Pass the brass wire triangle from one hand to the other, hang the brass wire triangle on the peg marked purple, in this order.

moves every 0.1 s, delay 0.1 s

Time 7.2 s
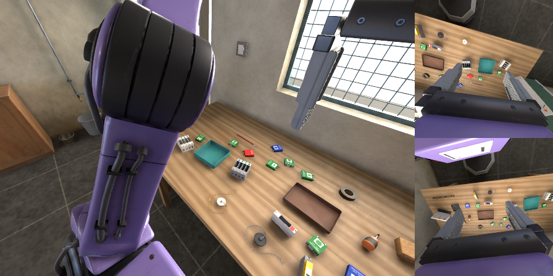C540 R532529282500600500428500569094e564515216 L481546373500600500428500569094e486517293

hold
B500500502
B500500507
B500500515
B500500523
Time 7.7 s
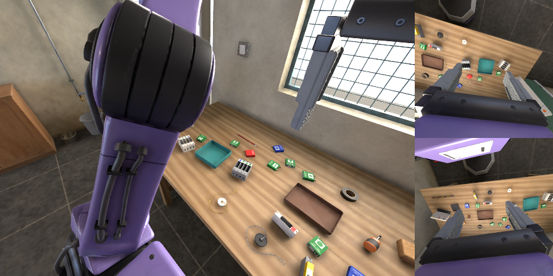C540 R532529282500600500428500569094e564515216 L481546373500600500428500569094e486517293

L498500500 B500500530
B500500536
B500500542
R499500500 B500500549
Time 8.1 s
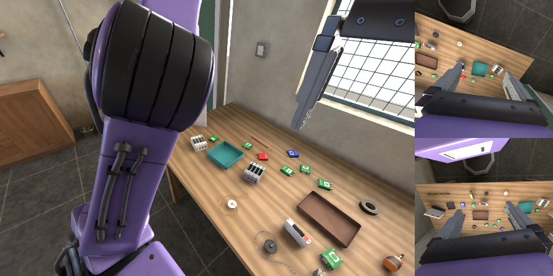C540 R532529282500600500428500569094e564515215 L480546373500600500428500569094e487517293

L499500500 B500500555
B500500560
B500500565
B500500570
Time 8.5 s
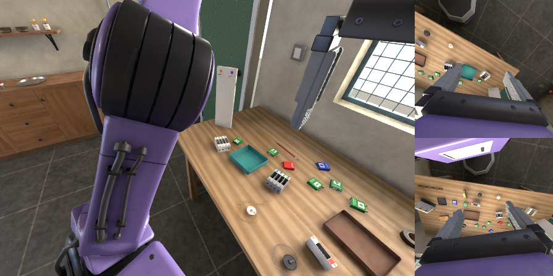C540 R532529282500600500428500569094e564515214 L480546373500600500428500569094e487517293

B500500574
B500500577
B500500579
B500500581
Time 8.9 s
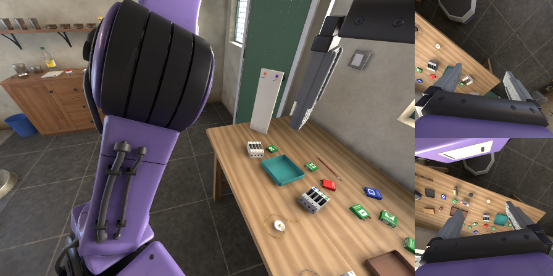C540 R532529282500600500428500569094e564515214 L480546373500600500428500569094e487517293

L499500499 B500500583
B500500585
B500500585
B500500584
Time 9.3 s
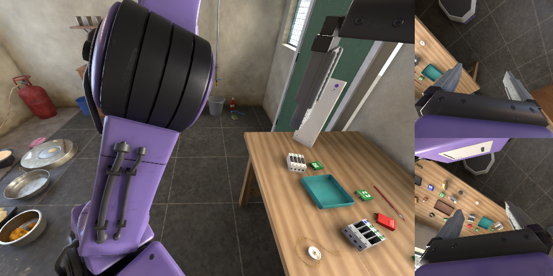C540 R532529282500600500428500569094e564515214 L480546372500600500428500569094e488517293

L500499500 B500500583
B500500581
B500500579
B500500576
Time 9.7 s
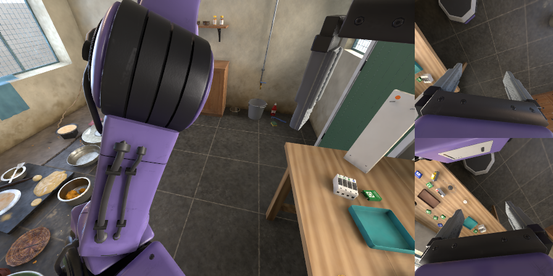C540 R532529282500600500428500569094e564515214 L480546373500600500428500569094e487517293

B500500572
B500500568
B500500563
B500500558
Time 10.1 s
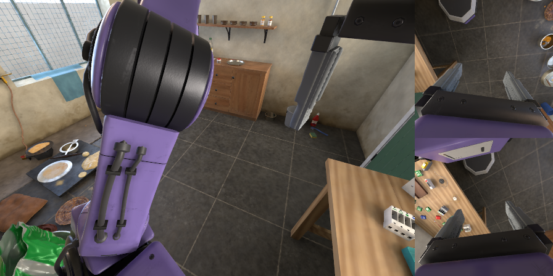C540 R532529282500600500428500569094e564515214 L480546373500600500428500569094e487517293

L501500499 B500500552
B500500546
B500500540
B500500533
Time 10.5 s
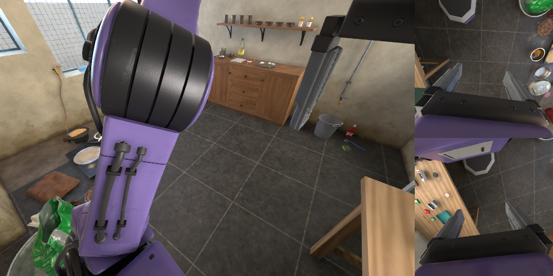C540 R532529282500600500428500569094e564515215 L480546373500600500428500569094e487517293

L501499500 B500500526
L502499500 B500500519
B500500512
R501500499
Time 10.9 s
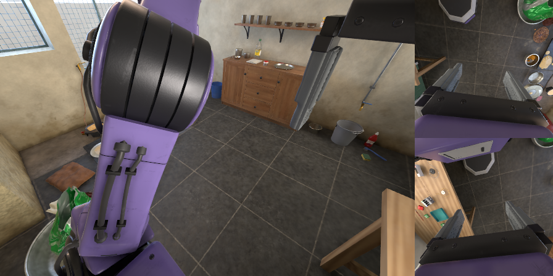C540 R532529282500600500428500569094e564515216 L481545373500600500428500569094e486517293

L501500499 B503500501
B509500500
B515500500
B521500499
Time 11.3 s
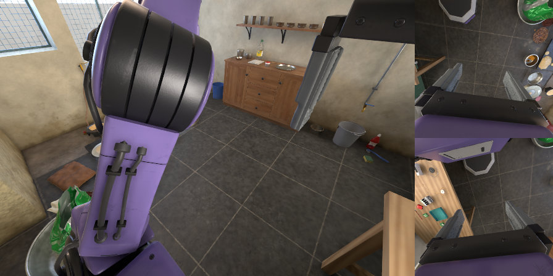C539 R532529282500600500428500569094e564515216 L481545373500600500428500569094e486517293

B527500499
R502500502 B533500499
B539500500
B544500500
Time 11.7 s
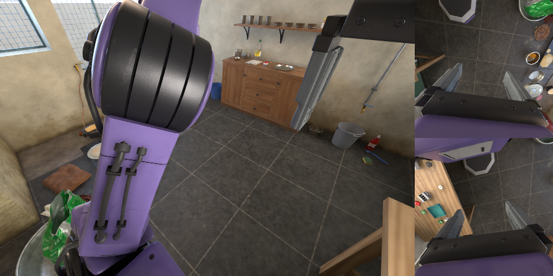C540 R532529282500600500428500569094e563515215 L481545373500600500428500569094e484517292

B549500500
B553500500
B557500500
B561500499
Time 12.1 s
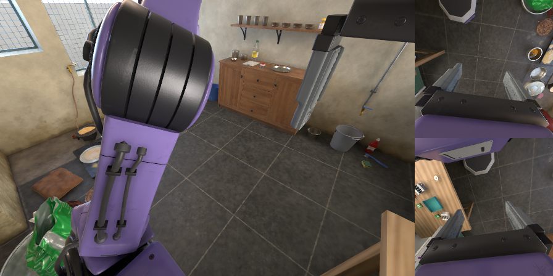C540 R532529282500600500428500569094e562515214 L481545373500600500428500569094e484517291

B565500499
B568500500
B570500500
B571500499
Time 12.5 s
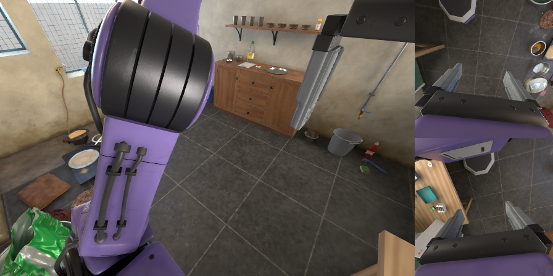C540 R532529282500600500428500569094e562515214 L481545373500600500428500569094e483517290

B572500499
B573500500
B574500500
B574500500
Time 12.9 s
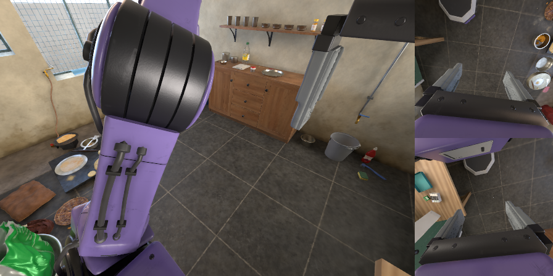C540 R532529282500600500428500569094e562515213 L481545373500600500428500569094e483517290

B573500500
B571500499
B569500499
B566500500
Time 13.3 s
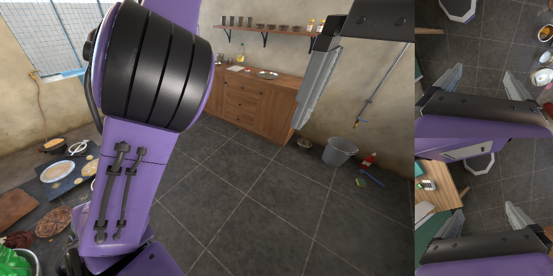C540 R532529282500600500428500569094e561515213 L481546373500600500428500569094e483517290

B563500500
B560500500
B557500499
B552500500
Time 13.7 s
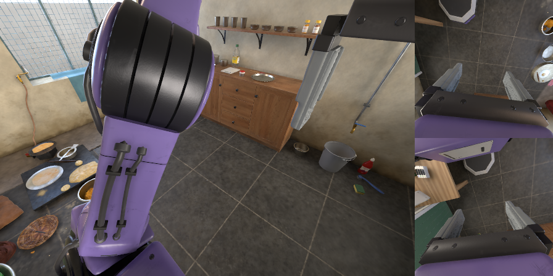C540 R532529282500600500428500569094e562515214 L481546373500600500428500569094e483517290

B547500500
B542500500
B537500499
B531500500
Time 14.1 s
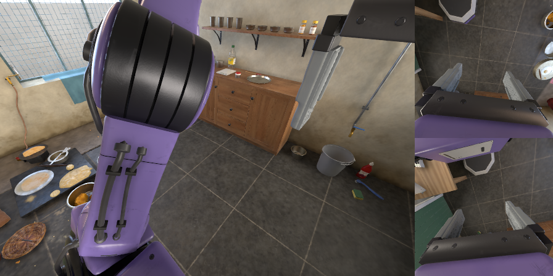C540 R532529282500600500428500569094e562515214 L481546373500600500428500569094e484517291

B525500500
B520500500
B514500500
B507500500
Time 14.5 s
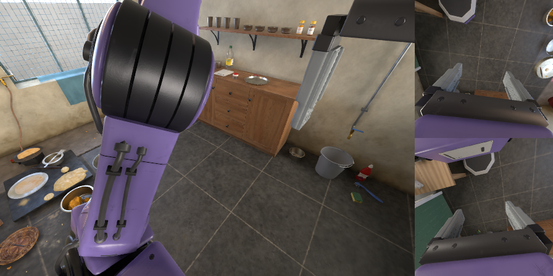C540 R532529282500600500428500569094e563515215 L481546373500600500428500569094e485517292

B502500498
B500500494
B499500488
L501500500 B499500482
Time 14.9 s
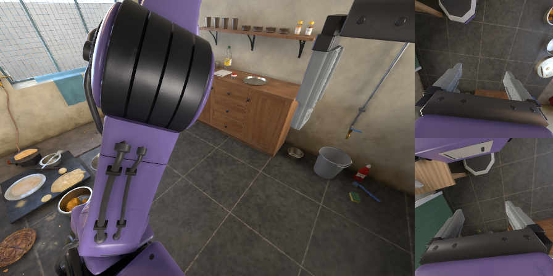C540 R532529282500600500428500569094e565515217 L481546373500600500428500569094e486517293

B500500475
B500500469
L502500500 B500500463
R501500499 B500500458
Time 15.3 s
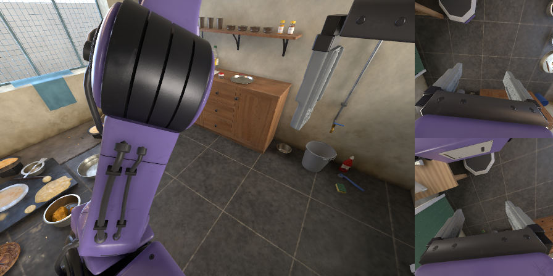C540 R532529282500600500428500569094e564515217 L481546373500600500428500569094e484517293

B500500452
R501500499 B500500447
B500500442
B500500438
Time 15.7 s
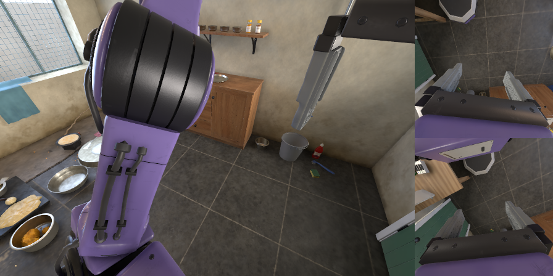C540 R533529282500600500428500569094e565515218 L481546373500600500428500569094e484517293

L501499499 B500500434
L501499499 B500500430
B500500426
B500500423
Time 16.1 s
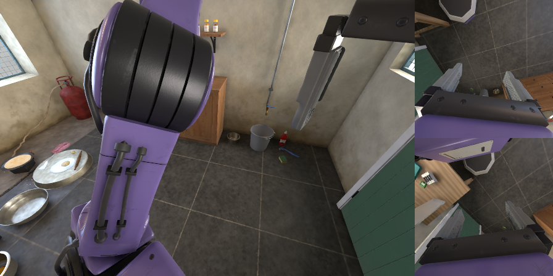C540 R533529282500600500428500569094e565515218 L481546373500600500428500569094e484517293

B500500421
B500500418
R500500499 B500500416
B500500415
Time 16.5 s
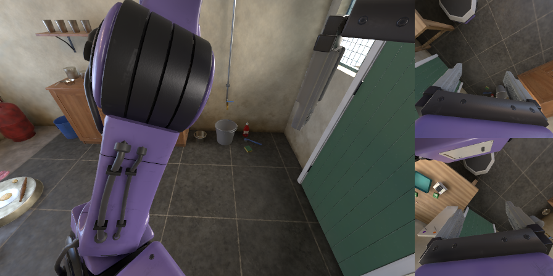C540 R532529282500600500428500569094e565515218 L481546373500600500428500569094e483517293

B500500415
B500500415
L500500500 B500500415
B500500415
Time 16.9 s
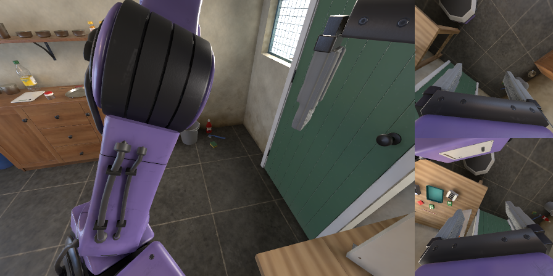C540 R533529282500600500428500569094e565515218 L481546373500600500428500569094e483517293

B500500416
B500500418
B500500420
B500500423
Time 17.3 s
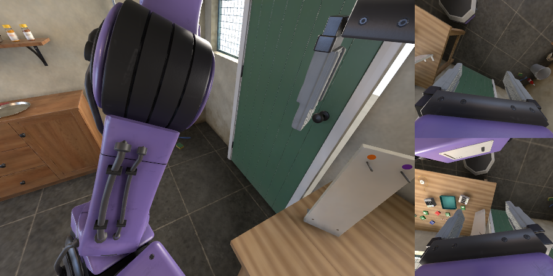C540 R533529282500600500428500569094e565515218 L481546373500600500428500569094e483517293

B500500426
B500500429
B500500433
B500500437
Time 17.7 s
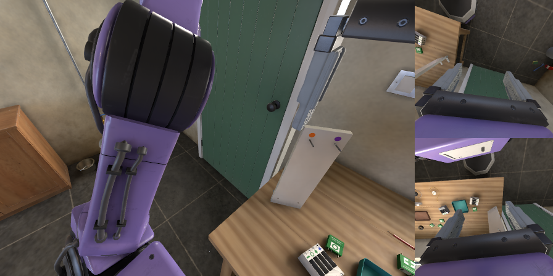C540 R533529282500600500428500569094e565515218 L481546373500600500428500569094e484517293

B500500442
L499500499 B500500447
B500500452
B500500457
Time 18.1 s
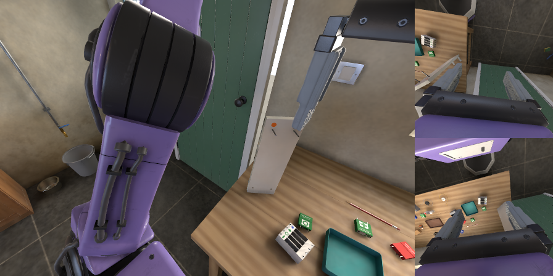C540 R533529282500600500428500569094e564515217 L481546373500600500428500569094e484517293

L499499500 B500500463
B500500469
L499500500 B500500475
B500500481
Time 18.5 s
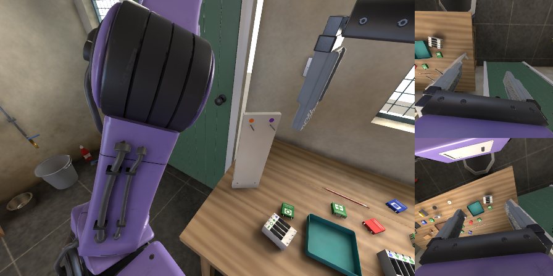C540 R533529282500600500428500569094e564515217 L481545373500600500428500569094e485517293

R499500500 L499500500 B500500487
R499500501 L498500500 B500500493
hold
hold
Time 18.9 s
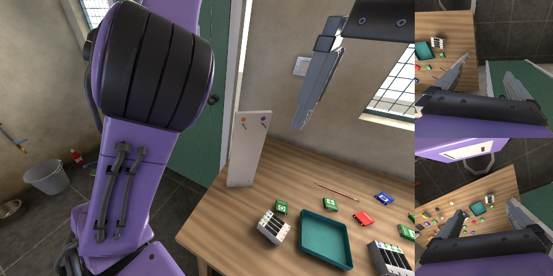C540 R532529282500600500428500569094e564515216 L481546373500600500428500569094e485517293

hold
hold
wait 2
L502501500500501500500
L506503501499503500500
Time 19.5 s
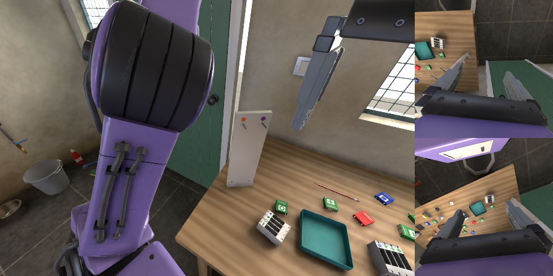C540 R532529282500600500428500569094e564515216 L481546373500600500428500569094e485517293

L513507501497507500500
L521510501495510499500e497500507
L528514501494514499500e495500509
L534516500493518498500e495501511
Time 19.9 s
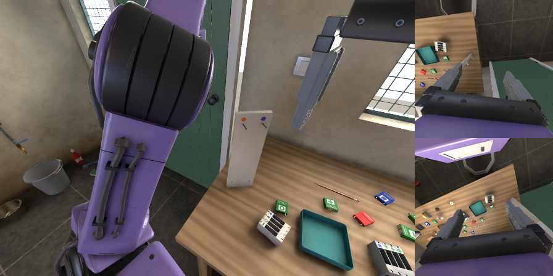C540 R532529282500600500428500569094e564515216 L486548373500600496434503575094e486517294

L540517497492521497500e496502513
L546517494491524496500e495502515
L552516489491527494500e494502516
L556513485491530492500e493503517
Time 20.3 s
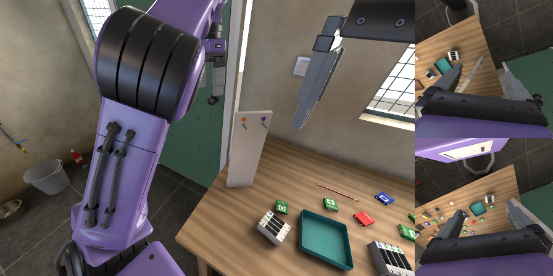C540 R532529282500600500428500569094e564515216 L501555372501599485458514590094e484518299

L557509479491533490500e493504517
L555504475492540489500e493504517
L547501473494553488500e495504516
L537499475497565488500e496504513
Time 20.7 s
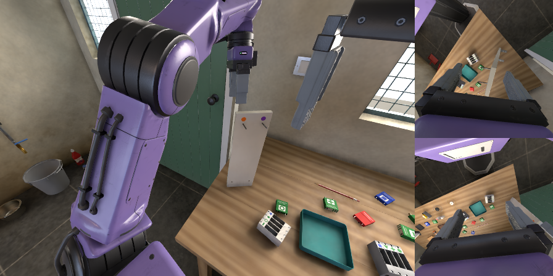C540 R532529282500600500428500569094e564515216 L522558364502596473505527596094e482519305

L528497478499571488500e498504511
L523494481500572488500e498504509
L520491483500571488500e498504508
L518488485500570487500e498503507
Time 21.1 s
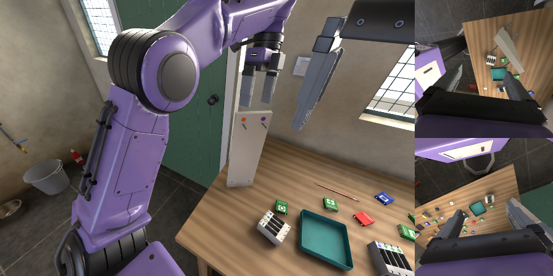C540 R532529282500600500428500569094e564515216 L532557356492596474581521554094e481521309

L517485487500568487500e498503506
L515483488501566488500e497503506
L513481490501563489500
L511480491502559489500
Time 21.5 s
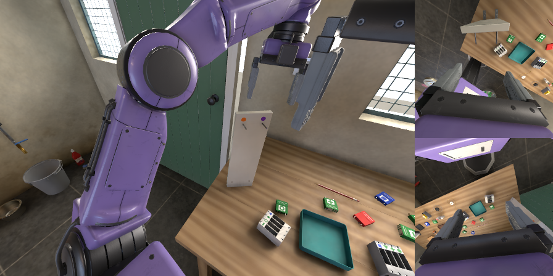C540 R532529282500600500428500569094e564515216 L538551351489598484596506471094e480522312

L510480493502554490500
L508480495502549491500
L506481496502544492500
L504482497503538493500
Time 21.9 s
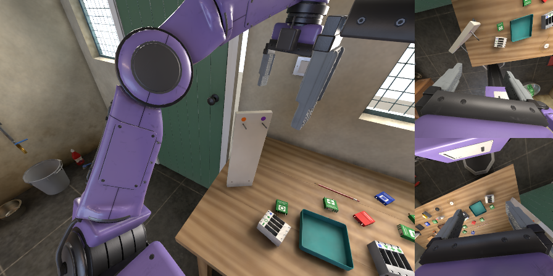C540 R532529282500600500428500569094e564515216 L542544349493600493556498417094e479522314

L503484498503533494500
L502486499503527496500
L502489499502521497500
L501493500502514498500
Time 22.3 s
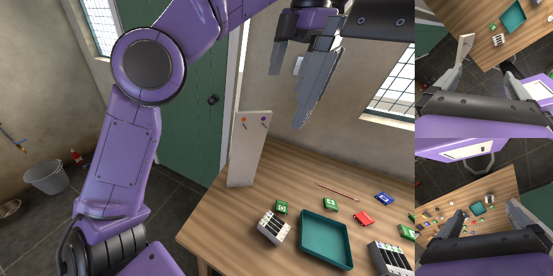C540 R532529282500600500428500569094e564515216 L543538348498600499518499402094e478523315

L501496500501508498500
L500498500
hold
hold
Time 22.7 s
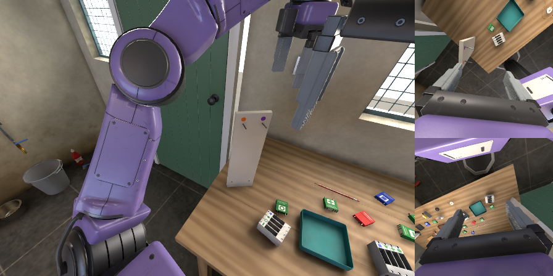C540 R532529282500600500428500569094e564515216 L543536348500600500508500400094e478523315

hold
R514515497500511500460
R529530494500521500460
R539541492500528500460
R542542492500530500466
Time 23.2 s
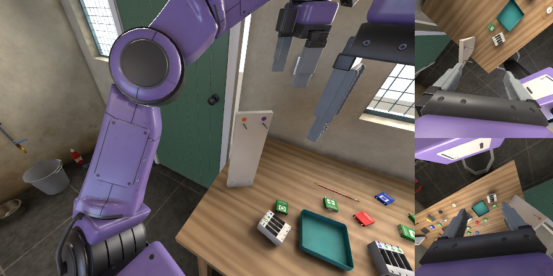C540 R537534281500600500436500577062e572517215 L543536348501600500508500400094e478523315

R541542492500530500500
R538541492500530500500
R537541492500530500500
R538541492500530500500
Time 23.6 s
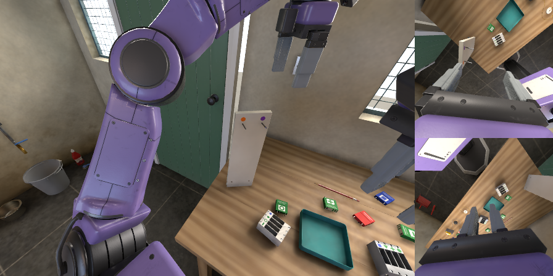C540 R552550279500600500469500595028e588525209 L543536348500600500508500400094e477523315

R540542492500530500500
R541542492500530500500
R540542492500530500500
R539541493499529500500
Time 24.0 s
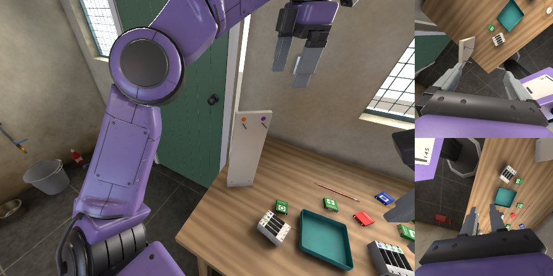C540 R566565276500600501508499600028e600534202 L543536348500600500508500400094e478523315

R538541493499529500500
R539541493500530500500
R539542492500530499500
R540542492500530499500
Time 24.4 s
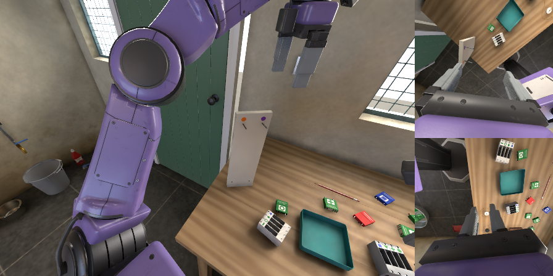C540 R581581273499600500544500590028e607543195 L543536348500600500508500400094e478523315

R539542492500529499500
R539542492500529500500
R539541492500529500500
R539541492500530500500
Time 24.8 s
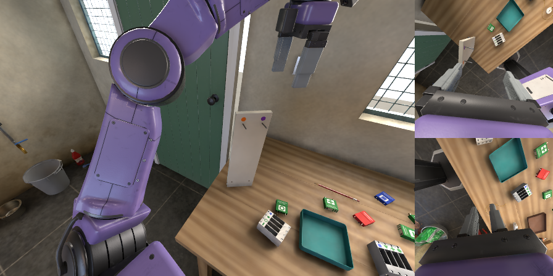C540 R596597270500600500575500567028e612552188 L543536348500600500508500400094e478523315

R540542493500530499500
R540542493500530499500
R539542492500529499500
R539541492500529500500
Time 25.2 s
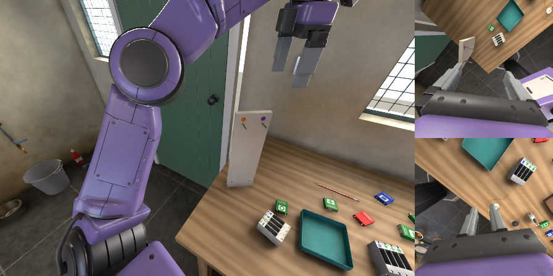C540 R610612267500600500594500533028e614560184 L543536348500600500508500400094e478523315

R539542492500529500500
R539542493500530499500
R538543493500529499500e504522499
R537544493500527499500
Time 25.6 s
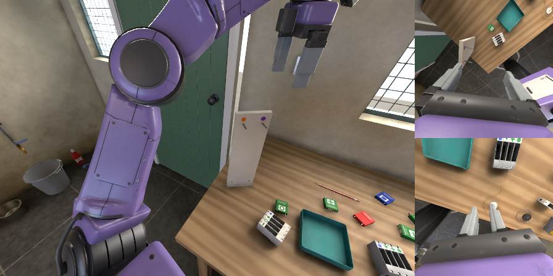C540 R625628264499600500600501496028e616567181 L543536348500600500508500400094e478523315

R533546494501524499500
R528548495501521499500
R521550497501516499500
R514550498500511500500
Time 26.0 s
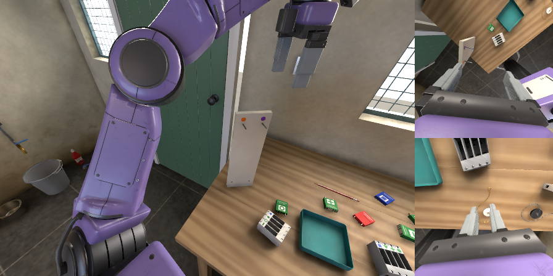C540 R637645262500600500593500464028e617575182 L543536348500600500508500400094e478523315

R508547499500506500500
R504542500
R501527500501501499500
R500512500
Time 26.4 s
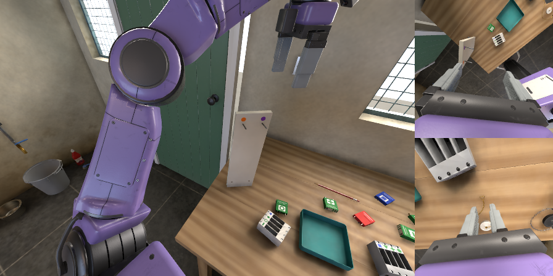C540 R641663261499600499589500455028e618581185 L543536348500600500508500400094e478523315

hold
hold
hold
R500500501
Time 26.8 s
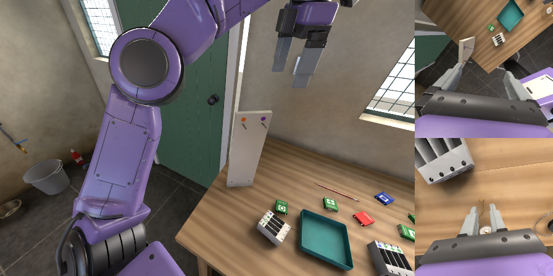C540 R641666261500600500589500454028e618582186 L543536348500600500508500400094e478523315

R500502501500501500500
R499504500500503500500
R498506499500504500500
R498506499500504500500
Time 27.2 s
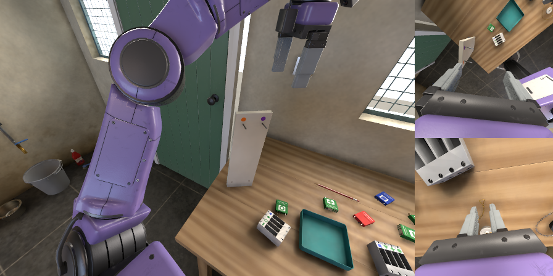C540 R641667261500600500588500452028e618583186 L543536348500600500508500400094e478523315

R498507499500503500500
R499506500500502500500
R499506500
R500506500500501500500
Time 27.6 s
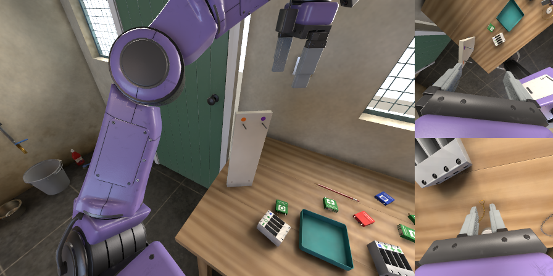C540 R641670261500600500586500449028e618584186 L543536348500600500508500400094e478523315

R500507500
R500507500
R500507500
R500500500
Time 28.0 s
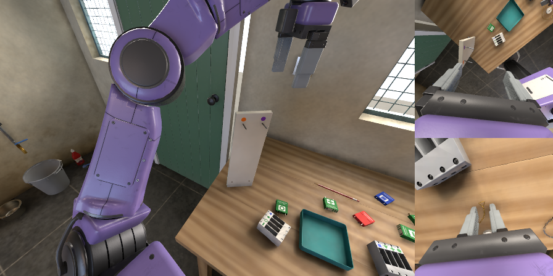C540 R641671261500600500586500448028e618585187 L543536348500600500508500400094e478523316

hold
hold
hold
hold
